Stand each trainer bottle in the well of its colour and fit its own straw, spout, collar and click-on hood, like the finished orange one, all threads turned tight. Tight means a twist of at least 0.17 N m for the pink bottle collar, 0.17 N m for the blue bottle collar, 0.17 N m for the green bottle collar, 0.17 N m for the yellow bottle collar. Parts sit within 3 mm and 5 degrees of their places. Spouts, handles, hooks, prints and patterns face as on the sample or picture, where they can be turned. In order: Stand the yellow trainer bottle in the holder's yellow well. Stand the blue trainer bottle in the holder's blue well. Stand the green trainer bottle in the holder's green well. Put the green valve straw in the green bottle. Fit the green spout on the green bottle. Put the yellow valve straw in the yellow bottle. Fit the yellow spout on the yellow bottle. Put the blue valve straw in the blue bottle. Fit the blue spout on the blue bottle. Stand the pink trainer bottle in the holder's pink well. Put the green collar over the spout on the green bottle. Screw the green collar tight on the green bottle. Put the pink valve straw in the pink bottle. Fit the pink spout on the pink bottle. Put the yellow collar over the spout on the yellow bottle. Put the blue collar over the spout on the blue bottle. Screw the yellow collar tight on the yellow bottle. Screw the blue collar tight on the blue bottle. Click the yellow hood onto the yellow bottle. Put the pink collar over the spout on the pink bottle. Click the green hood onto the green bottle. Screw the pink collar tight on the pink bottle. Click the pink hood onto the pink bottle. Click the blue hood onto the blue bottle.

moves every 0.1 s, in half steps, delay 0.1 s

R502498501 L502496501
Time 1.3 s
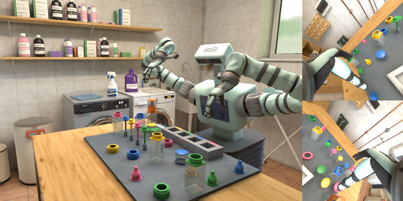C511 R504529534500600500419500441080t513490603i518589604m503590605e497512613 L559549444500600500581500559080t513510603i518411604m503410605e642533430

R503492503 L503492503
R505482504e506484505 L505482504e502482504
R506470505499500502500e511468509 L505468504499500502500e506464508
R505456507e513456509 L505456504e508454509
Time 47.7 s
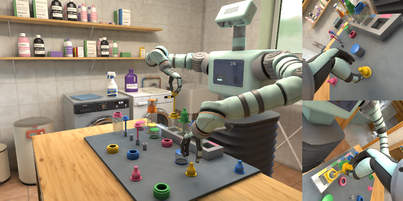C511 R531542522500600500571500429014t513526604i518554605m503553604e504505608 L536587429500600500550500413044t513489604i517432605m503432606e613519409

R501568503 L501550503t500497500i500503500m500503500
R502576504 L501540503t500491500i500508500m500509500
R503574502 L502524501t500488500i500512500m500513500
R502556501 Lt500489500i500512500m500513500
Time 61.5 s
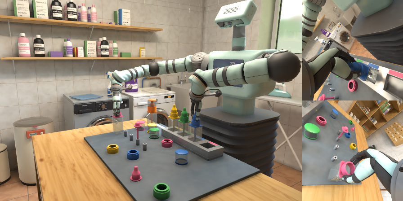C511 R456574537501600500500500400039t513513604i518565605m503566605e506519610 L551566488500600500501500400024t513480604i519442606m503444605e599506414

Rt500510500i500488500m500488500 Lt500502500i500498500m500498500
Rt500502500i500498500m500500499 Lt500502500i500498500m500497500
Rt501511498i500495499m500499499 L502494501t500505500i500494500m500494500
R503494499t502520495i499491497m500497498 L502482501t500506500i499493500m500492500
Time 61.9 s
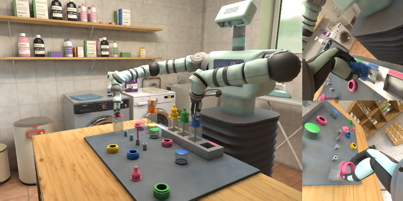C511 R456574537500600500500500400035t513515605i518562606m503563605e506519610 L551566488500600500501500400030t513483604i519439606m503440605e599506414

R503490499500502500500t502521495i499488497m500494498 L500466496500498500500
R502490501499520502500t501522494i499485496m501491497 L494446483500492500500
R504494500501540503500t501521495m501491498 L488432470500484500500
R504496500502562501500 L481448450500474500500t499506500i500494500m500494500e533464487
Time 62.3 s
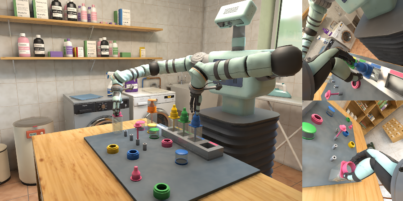C511 R456573537500600500484500401033t513517604i518562605m503562605e507516613 L549555484500600500507500400041t513487604i518434606m503434605e602499413

R504494500500578500500 L472472433500466500500t499512500i500489500m500488500e536478486
R503494499500582500500 L467494425500462500500i500489500e529494489
R504496498500582500500 L467510425500462500500e527500490
R502496497500584500500 L466520427499462502500
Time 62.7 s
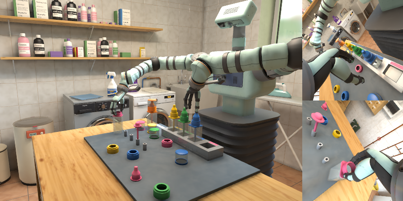C511 R457573537501600501431501428033t513516605i518562605m503562606e508509616 L542553468501600500535500406063t512498604i518423606m503423605e609496410

R500496500499582502500 L466526427499462502500
R500494500498566503500 L468530428500462500500
R500496500499546502500 L468534428499464502500
R502500501500526500500 L468536428497464501500
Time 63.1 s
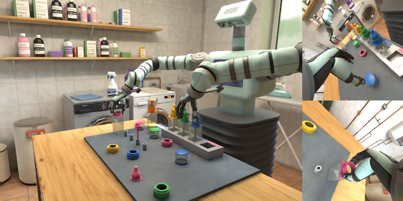C511 R456573537500600500405500470033t513516605i518562605m503562606e506510612 L534560452501600501560500420064t512499604i518422606m503422605e613500408

R502504501t501516496i500489498m500494498 L467538430497462501500
R502502501t500506499i500496499m500498499 L467540430499462502500
Rt500499500i500501500m500501500 L465540429499462502500
Rt500499500m500501500 L467542430499462502500e481518505
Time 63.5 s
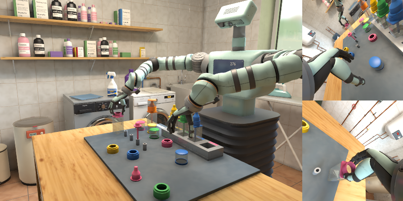C511 R456574537500600500403500474035t513515605i518562605m503563605e506511611 L526569435501600501580500441064t512499604i518422606m503422605e612504408

Rt500499500i500502500m500502500 L467542430499462502500
Rt500498500i500502500m500503500 L465540429499462502500
R502496501t500495500i500506500m500506500 L465540429497462501500
R502486501t500491500i500509500m500508500 L466540432497462501500
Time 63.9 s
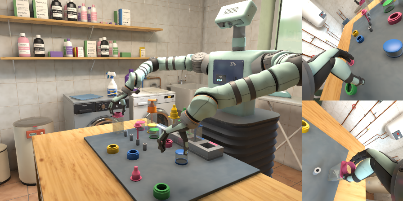C511 R456574537500600500403500474041t513512605i518566605m503566606e506511611 L518579419501600501594500467064t512499604i518422606m503422605e607509410

R503474502t500493500i500507500 L466540432499462502500
R503464502 L469536434499464502500
R502462501500496500500 L471528442497468501500
R502476501500480500500 L478520457497476501500
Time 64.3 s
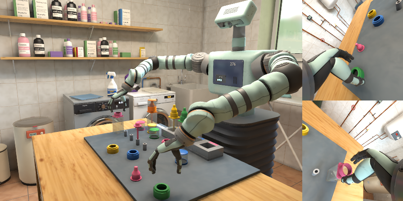C511 R456568537500600500404500473054t512506605i518572605m503572605e506508612 L510587404501600501600499493064t512499604i518422606m503422605e600516414

R502490501500460500500 L487510474497484501500
R502496501500438500500 L494502490
R503498502501424498500
R503498502500418500500
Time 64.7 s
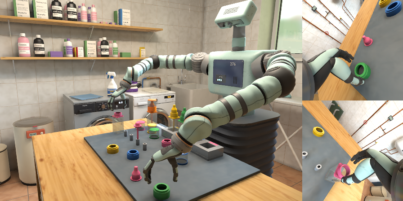C511 R457567537501600501425501434054t512506605i518572605m503573605e508507616 L508589400500600500600500500064t512499604i518422606m503422605e597517416

R502496501497416501500
R500496500500414500500
R500496500500418500500 L502498501
R503496499497434501500
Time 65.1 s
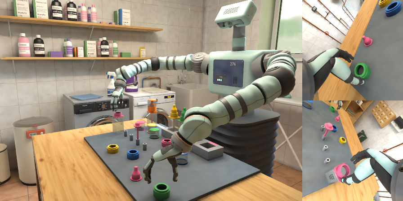C511 R456567537500600501479501402054t512506605i518572605m503573605e507512614 L508589400500600500600500500064t512499604i518422606m503422605e597517416

R504498500499454502500
R504496500500476500500
hold
hold
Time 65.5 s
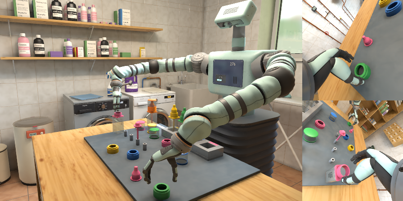C511 R456567537500600500500500400054t512506605i518572605m503573605e506515611 L508589400500600500600500500064t512499604i518422606m503422605e597517416

hold
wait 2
R502498501
L501496503
hold
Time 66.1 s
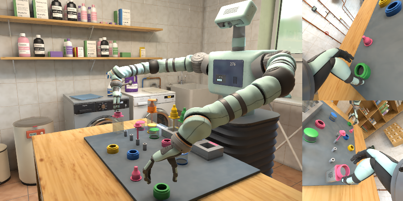C511 R456567537500600500500500400054t512506605i518572605m503573605e506515611 L508589400500600500600500500064t512499604i518422606m503422605e597517416

L503496502
hold
hold
R503506502 L502508501
R502516504502498501500 L503520502502498501500
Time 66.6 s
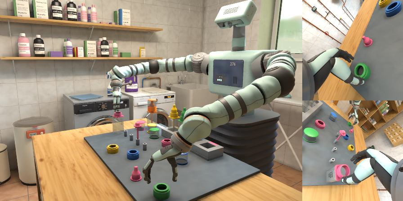C511 R456568537500600500500500400054t512506605i518572605m503573605e506515611 L508590400500600500600500500064t512499604i518422606m503422605e597518416

R503524502 L504528500
R504526500t500503500i500497500m500497500 L503530499t500497500i500501500m501503500e487522515
R502520501t500508500i500492500m500492500 L503524502t500491500i500507500m501509500
R502512501t500512500i500488500m500488500 L502514501t500488500i500510500m500512500
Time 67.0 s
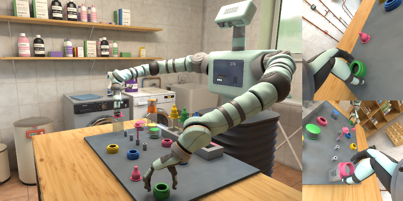C511 R456573538500600501501501400049t513508605i518569605m503570606e506518610 L508597400500600501600500501059t512497604i518424606m504425605e595522418

Rt500511500i500488500m500488500 L503506502t500488500i500510500m500512500
Rt500510500i500488500m500487500 Lt500489500i500510500m500512500
R502498501t500502499i499498499m500499499 Lt500502500i500508500m500499500
R502496501t501511497i499495498m500499498 L503496502t501493499i500502499m500502499
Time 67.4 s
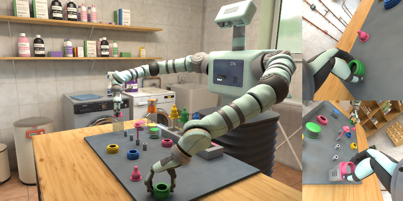C511 R456574538500600501501501400034t512513605i518561606m503560606e506518610 L508598400500600501600500501046t512492605i518434606m503433606e595523418

R504486500t502520495i499491497m501497497 L503484506500502500500t501483498i500505499m500504498
R506470497t502522495i499488497m501495498 L505468515500506500500t502476496i500509498m500507498
R516448488500502500500i499486497m501492498 L514452536499512502500
R529428478500506500500i499485497e497458505 L523440557500520500500t501478496i499513498m500510498
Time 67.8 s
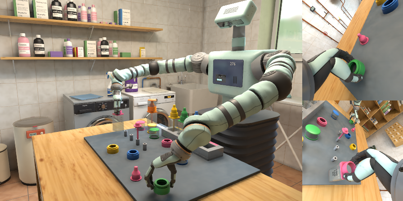C511 R458568536500600501500501400033t513516604i518562605m503562605e506515611 L509592404500600500600500496044t513489604i518433605m503432605e598518415

R541420468499508502500e499452506 L527434573500526500500
R548420461500508500500t501520495 L529434582500530500500
R552422454498508499500 L531436587501532498500m501510498
R557430450498508499500 L530440589503532499500
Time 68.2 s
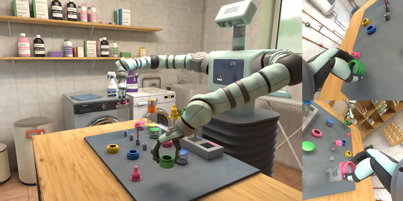C511 R468551528499600500494500400033t513515604i518561605m503561605e506505612 L515579422500600499597500475044t513489604i518433605m503432605e604505411

R561436447500510500500 L529444590503532499500
R564440445500510500500 L529446590501532498500e504464500
R569450441498510499500 L530448591501532498500
R571464437498512499500 L531450594503534499500
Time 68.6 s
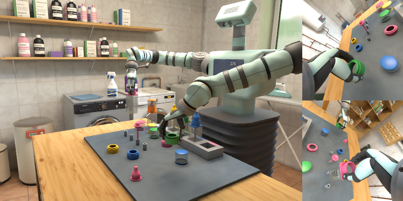C511 R481539515499600500486500401033t513515604i518561605m503561605e505497608 L521567441500600500588500452044t513489604i518433605m503432605e607497411

R571486437500512500500 L531452594502534501500
R570510439501512498500 L533454595500534500500
R560544449499510497500 L532456597501536498500
R544570463498508499500 L531460599501536498500
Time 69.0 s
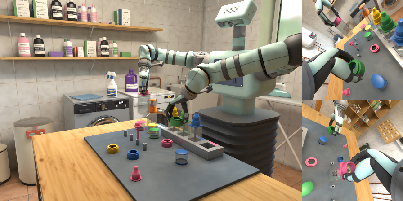C511 R496542502500600501477501403033t513515604i518561605m503561605e502497598 L528558462500600500572500431044t513489604i518433605m503432605e605493412

R528578479 L530466600501536498500
R517574491 L531468601501536498500e462486522
R508558498e498530492 L533474602502536501500e460488525
R503538502499502502500 L533480602502536501500t500478496
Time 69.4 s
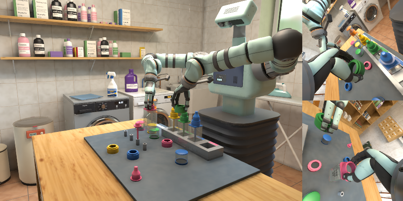C511 R500559498500600501476501403033t513515604i518561605m503561605e501505594 L534552484500600500551500414044t513489604i518433605m503432605e598489416

R502516501 L533490598501534498500
R503502499500500500500 L531500587501532498500
L521502563502524501500
L515504539502514501500
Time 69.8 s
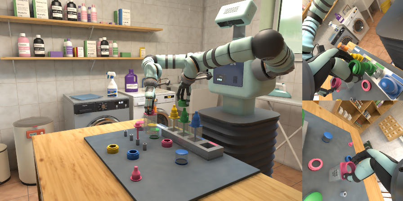C511 R500561498500600500475500403033t513515604i518561605m503561605e501507594 L540551503500600500530500404044t512489604i518433605m503432605e588490423

L509502517
L504498505500502500500
hold
hold
